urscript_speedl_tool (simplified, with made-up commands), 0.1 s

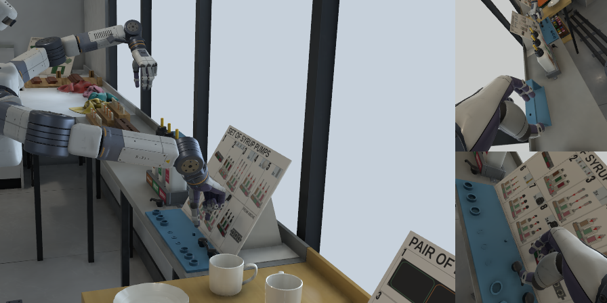R -45 574 1515, 0 100 0, 48 0 88, 22, tips 15 21 125, 15 73 125, 6 43 74, -10 40 66, -21 39 60. L -314 356 2338, 0 100 0, -58 0 82, 52, tips 15 -13 124, 23 -81 126, 6 -81 125, -10 -40 66, -21 -39 59. Base. Camera 659, 1 25 97, 100 -4 0

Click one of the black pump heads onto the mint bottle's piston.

right: speedl(in_tool([-0.005, 0.001, 0.065, 0.00, 0.00, 0.04]), a=5)
right: rq_move(195)
right: set_thumb([0.000, 0.000, 0.000])
right: set_index([0.000, 0.000, 0.000])
right: set_middle([0.000, 0.000, 0.000])
right: set_ring([0.000, 0.000, 0.000])
right: set_little([0.000, 0.000, 0.000])
left: speedl(in_tool([0.000, 0.000, 0.000, 0.00, 0.00, 0.00]), a=5)
left: rq_move(116)
left: set_thumb([0.000, 0.000, 0.000])
left: set_index([0.000, 0.000, 0.000])
left: set_middle([0.000, 0.000, 0.000])
left: set_ring([0.000, 0.000, 0.000])
left: set_little([0.000, 0.000, 0.000])
set_base([0.000, 0.000, 0.00])
